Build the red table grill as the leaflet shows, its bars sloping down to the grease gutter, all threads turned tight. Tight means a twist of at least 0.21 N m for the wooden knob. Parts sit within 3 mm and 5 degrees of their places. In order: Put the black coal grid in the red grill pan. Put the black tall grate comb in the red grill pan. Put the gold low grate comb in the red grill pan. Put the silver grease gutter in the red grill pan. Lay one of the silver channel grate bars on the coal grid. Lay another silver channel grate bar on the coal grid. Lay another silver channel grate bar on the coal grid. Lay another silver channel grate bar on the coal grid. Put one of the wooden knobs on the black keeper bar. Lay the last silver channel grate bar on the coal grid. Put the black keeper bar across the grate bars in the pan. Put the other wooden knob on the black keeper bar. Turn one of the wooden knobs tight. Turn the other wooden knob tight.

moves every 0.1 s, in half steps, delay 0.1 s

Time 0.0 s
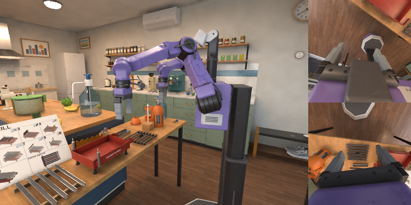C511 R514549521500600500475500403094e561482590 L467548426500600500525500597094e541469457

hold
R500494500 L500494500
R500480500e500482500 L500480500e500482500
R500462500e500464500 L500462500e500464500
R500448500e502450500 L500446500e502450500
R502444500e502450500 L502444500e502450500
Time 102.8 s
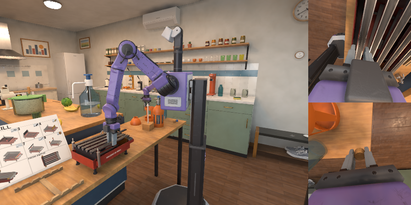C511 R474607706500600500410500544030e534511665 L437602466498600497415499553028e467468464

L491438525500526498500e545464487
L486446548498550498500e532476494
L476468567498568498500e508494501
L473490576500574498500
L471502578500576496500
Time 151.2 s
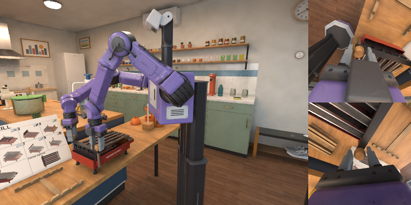C511 R381594462500600500513500401042e428505522 L429594432500600500407500537042e472470410

hold
L502500502500500500500
hold
hold
L500500500
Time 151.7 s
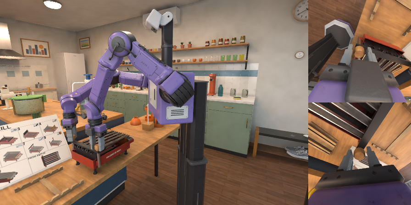C511 R381594462500600500514500401042e428506523 L429594432500600500407500537042e472470410

hold
L500502498
hold
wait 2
R500500500500546500483 L500500500500546500483
R500500500500594500500 L500500500500594500500e492512453
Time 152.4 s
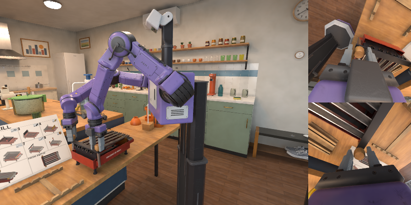C511 R381594462500600500512500401040e428506523 L429594432500600500408500538042e471471409

R500500500500624500500 L500500500500624500500
R500500500500628500500e502494496 L500500500502628500500
R500500500500630500494 L500500500502628500500
R500500498500630500500 L500500500500630500494e490532433
R500500498500630500500 L500500500500630500500
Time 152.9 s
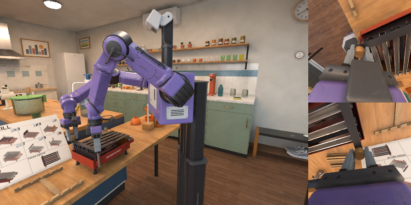C511 R381594462500600500424500435031e428505522 L429594432500600500481500598031e469476395

R500500498500630500500 L500500498500628500500
R500500498500630502500e503492494 L500500498500628500500e495540440
R500500498500630502500 L500500498500628498500
R498500498500628502500 L500500498500628498500
R498500498500628502500 L500500496502628498500e498544452
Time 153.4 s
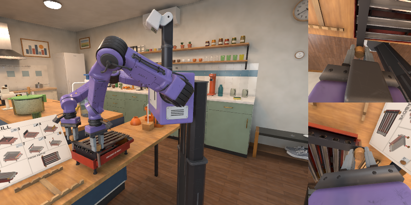C511 R381594462500600500406500533031e429503521 L429594433500600500575500566031e467485382

R498498498500630502500 L500500496502628500500
R498498498500630502500 L500500496502630500500e501546458
R498498498500630502500e503488490 L500500496500630500500
R498498498500630502500 L500500496500628500500
R496498498500630502500 L498500496500628500500e502542469
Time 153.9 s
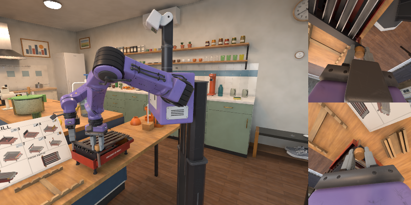C511 R381594462500600500481500598031e429502519 L429594433500600500594500467030e467495373

R496498500502630500500 L498500496500628500500
R496498500502628500500 L498500496500630500500e503540475
R496498500502628500500 L498500496500630500500
R498498500502630502500 L498500496500628500500e504536481
R498498500502630502500 L498500498500628500500
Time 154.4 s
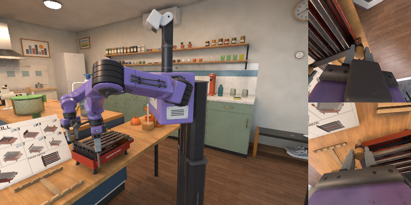C511 R381594462500600500582500557031e430500518 L429594432500600500509500400030e468503367

R498498500500630502500e506486487 L498500498500628500500e502536484
R498498502500630500500 L498500498500630500500
R498498502500630500500 L498500498500630500500e503536490
R498498502500622500500 L498500498500622500500
R500498502500582500500 L498500500500582500500
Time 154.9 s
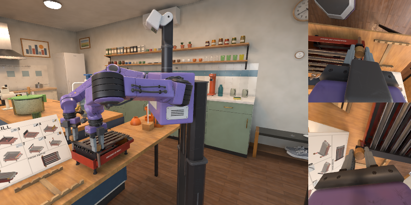C511 R381594462500600500594500467031e431498515 L429594432500600500425500434030e469511364

R500498502500538500500 L498500500500538500500
hold
hold
hold
L500500500500500500500
hold
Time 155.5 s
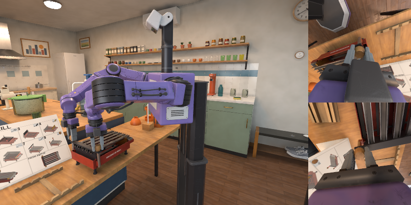C511 R381594462500600500583500443031e431498515 L429594432500600500410500456030e469512364

hold
hold
R500498502502454500511 L498500500500452500512
R500498502502406500500 L498500500500404500500e495478511
R500498500500376500500 L500498502500374500500
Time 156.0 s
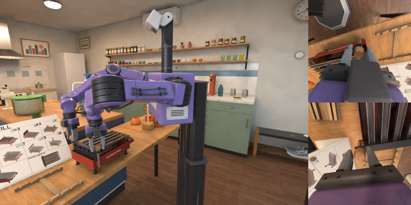C511 R380594462500600501597500477042e431498515 L429594432500600500432500427042e469510365

R500500500500370500500 L502500504500370500500e495472513
R502500500500370500500 L500498502500370500500
R502502500500370500500 L500500502500370500500
R500500500500372500500 L500500500500372500500e498464516
R500500502500372500500 L502500500500372500500
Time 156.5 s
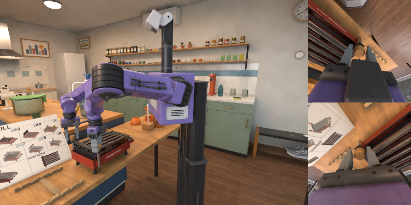C511 R381594462500600500576500565042e430501518 L429594432500600500519500402042e468502368

R500500500500370500500 L502498500500370500500e498466518
R502500500500370498500 L500498500500370500500
R500500500500370500500 L500500500500372500500e497466525
R500500500500372500500 L500500500500372500500
R500500500500372500500 L500500500500370500500
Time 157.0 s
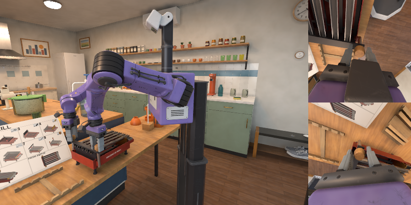C511 R381594462500600500482500598042e429503520 L429594432500600500594500467042e468493373

R500500500500370500500e500502500 L500498500500370500500e498460536
R500498500500370500500 L500498500500372498500
R500498500500370500500 L500500500500372498500
R502500500500372500500 L500500500500372500500e502460546
R500500500500372500500 L500500500500370500500
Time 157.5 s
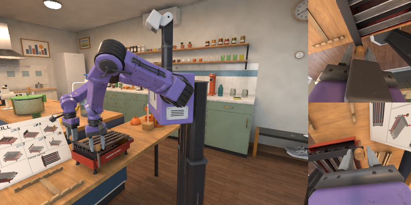C511 R381594462500600500403500524042e429504521 L429594432500600500568500573042e468483383

R500500500500370500500 L502498500500370500500
R500500500500370500500 L502498500500372500500e507464556
R500500500500370500500 L500500500500372500500
R500500500502372500500 L500500500500372500500
R500500500502370500500 L500500500500370500500e507474562
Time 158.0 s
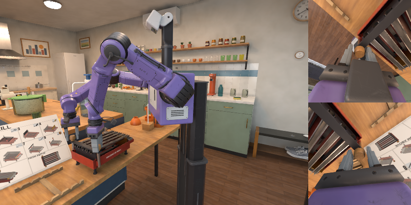C511 R380594462499600500424500435042e428505522 L429594432500600500481500598042e469475397

R500500500502370498500 L500498500500372500500
R502498500500370498500 L500500500500372500500
R500498500500378500500 L500500500500380500500
R500500500500418500500 L500500500500418500500
R500500500500462500500 L500498500500462500500
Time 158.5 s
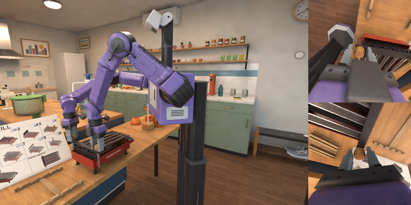C511 R381594462500600500512500401042e428506523 L429594432500600500408500538042e472471410

hold
hold
hold
R500500502500546500484e502494496 L502500502500548500483e494506470
R500500502500594500500 L502500502500594500500
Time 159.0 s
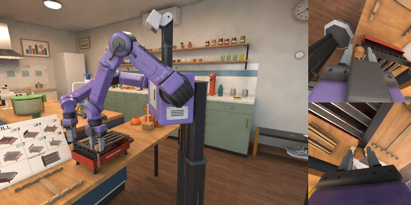C511 R381594462500600500506500400040e428506523 L429594432500600500410500544031e472471410

R500500500500624500500 L500500502500624500500
R500500500500628500500 L500500500502630500500
R500500500500630500500 L502500500502630498493e490528431
R500500500500630502493 L502500500500630498504
R500500500500630502504 L502500500500630500500e492534432
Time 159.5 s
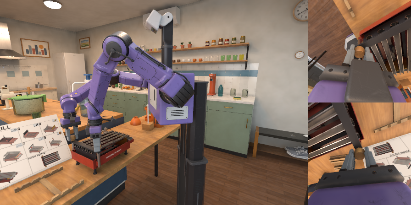C511 R381594462500600500418500443031e428505522 L429594432500600500491500600031e469476395

R500500500500630502500 L502500500500630500500
R500500500500630502500e503488492 L502500498500630500500
R500498500500630502500 L502500498500630500500
R500498500500628502500 L502500498500630498500e497546442
R500498500500628502500 L502500498500630498500
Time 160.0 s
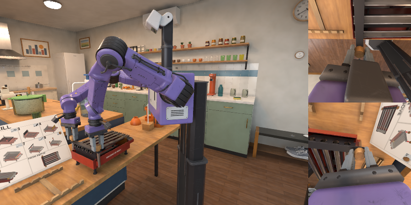C511 R381594462500600500410500543031e429504521 L429594433500600500582500557031e468484382

R500498500500630502500 L502500496500628498500
R498498500500630502500 L500500496500628500500e501546456
R498498500502630500500 L500500496500630500500
R498498500502630500500 L500500496500630500500
R498498500502630500500 L500500496500630500500e502542469
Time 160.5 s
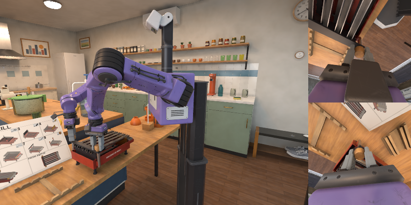C511 R381594462500600500492500600031e429503520 L429594433500600500591500458031e467494373

R498498500500630502500 L498500496500630500500
R498498500502630502500e505488489 L498500496500630500500
R498498500502630502500 L498500496500628500500
R498498500500628500500 L498500496500628500500e504538479
R498498500500628500500 L498500498500630500500
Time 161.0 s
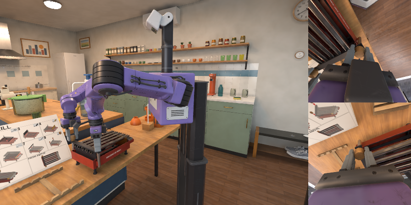C511 R381594462500600500582500557031e430501518 L429594432500600500509500400031e468503368

R500498500500630500500 L498500498500630500500e504536483
R500498500500630500500e506486485 L498500498500630500500
R500498500500630500500 L498500498500630500500
R500498500502622500500 L498500500500622500500e505534487
R500498500502584500500 L498500500500582500500
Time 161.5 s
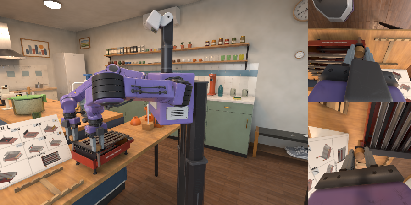C511 R381594462500600500591500458031e431498515 L429594432500600500419500442031e469511364

L498500500502538500500
hold
hold
L498500500500500500500
R500498500500492500511 L498500500500492500511
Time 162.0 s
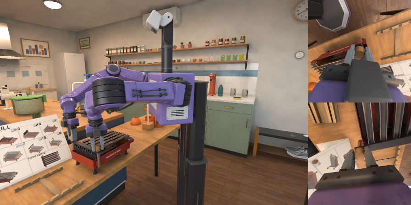C511 R381594462500600500582500443031e431498515 L429594432500600500410500456031e469513364

R500498500500454500500 L498500500500452500500
R500498500500410500500 L498500500500408500500e495478511
R500500500500380500500 L500500502500380500500
R500500502500372500500 L502500502500372500500e497470510
R500500502500370500500 L500498502500370500500
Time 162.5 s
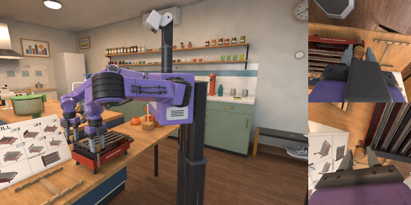C511 R380594462500600500600500508042e430500517 L429594432500600500458500409042e468507366

R500502500500370500500 L500498500500370500500e496468515
R500500500500370500500 L500498498500370500500
R500500500500372500500 L502500500500372500500e498466516
R502500500500372500500 L500500500500372500500
R502500500500372500500 L500500500500372500500e497466523
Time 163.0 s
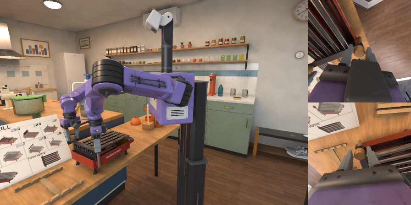C511 R381594462500600500543500590042e429502519 L429594432500600500557500418042e468499369

R500498500500370500500 L500498500500370500500
R500500500500370500500 L500500500500370500500e497462529
R500500500500370500500 L500500500500372500500
R500500500500370500500 L500500500500372498500e500462532
R500500500500372500500 L500498500500372498500
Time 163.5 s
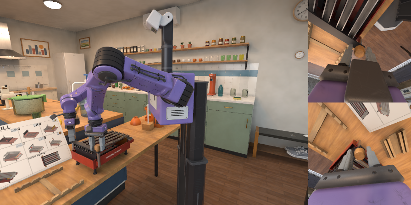C511 R381594462500600500443500582042e429503521 L429594432500600500600500508042e467490376

R500500500502372500500e500502498 L500498500500370500500e501460540
R500500500502372500500 L500498500500370500500
R500498500500370500500 L502500500500372500500e504462546
R500500500500370498500 L500500500500372500500
R500500502500370498500 L500498502500372500500
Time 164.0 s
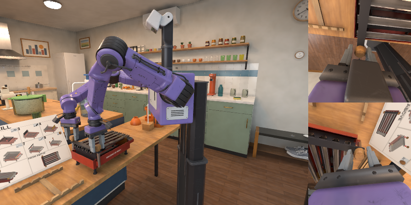C511 R381594462500600500402500482042e429505522 L429594432500600500533500595042e468480387

R500500500500370498500 L500498502500370500500e507464558
R500500500500370500500 L500498500500370500500
R500500500500372500500 L500500500500372500500
R502500500500372500500 L500500500500372500500e509476559
R502500500500370500500 L500500500500372500500
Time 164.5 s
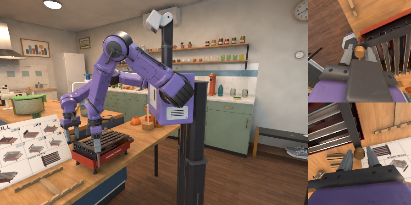C511 R381594462500600500457500410042e428506523 L429594432500600500442500582042e470473402

R500500500500378500500 L500500500500380500500
R500500500500418500500 L500498500500418500500
R500498500500462500500 L500500500500462500500
hold
hold
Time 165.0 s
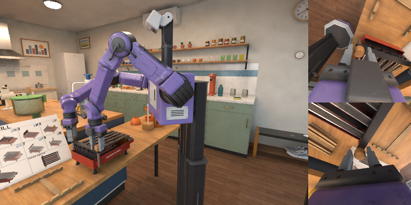C511 R381594462500600500513500401042e428506523 L429594432500600500407500537042e472471410

hold
R500500500
hold
R500500500500524500483 L502498500500526500483
R500500500500568500500e501494494 L502500500500570500500
R500500500500608500500 L500500500500608500500
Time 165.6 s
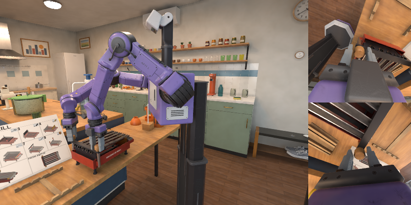C511 R381594462500600500504500400031e428506523 L429594432500600500411500546031e471471407

R500500500500626500500 L500500500500624500500e488522433
R500500500500630500500 L500500500500628500500
R500500500500630500494 L500500500500628498494
R500500498500630500500 L502500500500630498500
R500500498500630500500 L502500500500630498500e492538432
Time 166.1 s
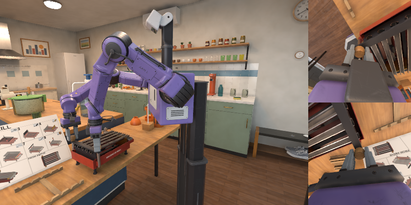C511 R381594462500600500418500443031e428505522 L429594432500600499491500600031e469477393

R500500498500628500500 L502500498502628500500
R500500498500628502500e503490494 L502500498502628498500
R500500498500630502500 L502500498502628498500
R500500498500630502500 L502500498500630498500
R500500500500630502500 L500500498500628500500e498544454
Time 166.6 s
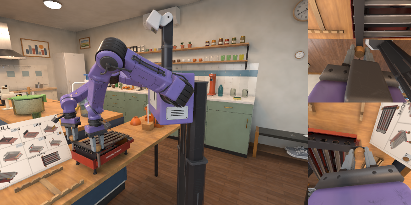C511 R381594462500600500410500543031e429504521 L429594433500600500582500558031e467486380

R498500500500630502500 L500500498500628500500
R498500500500630502500 L500500498500628500500
R498500498500628500500 L500500496500630500500e502542468
R498500498500628500500e505490487 L500500496500630500500
R498500500502630500500 L500500496500630500500
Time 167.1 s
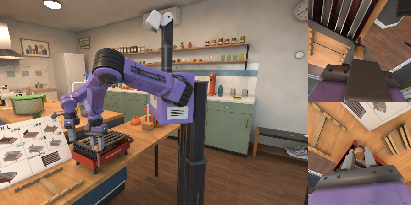C511 R381594462500600500492500600031e429503520 L429594433500600500591500458031e468496372

R498500500502630502500 L500500496500628500500e503540475
R498500500502630502500 L498500496500628500500
R498500500502630500500 L498500498500628500500e502538482
R498500500500630500500 L498500498500630500500
R498500500500604500500 L498500498500604500500
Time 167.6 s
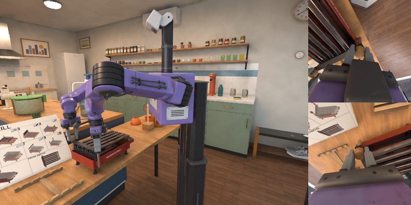C511 R381594462500600500582500557031e430500518 L429594432500600500509500400031e468505367

R498500500500560500500 L498500498500560500500e501518494
R500498500500524500500
L502500498500506498500
hold
hold
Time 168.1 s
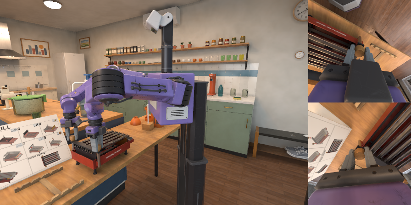C511 R381594462500600500597500524031e430500518 L429594433500600500472500404031e468507366

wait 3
R500498496
hold
hold
R500498496500542500500 L502500498500542500500
R500498496500578500500 L502500498500578500500
R500498496500572500500 L502500498500570500500e503518492
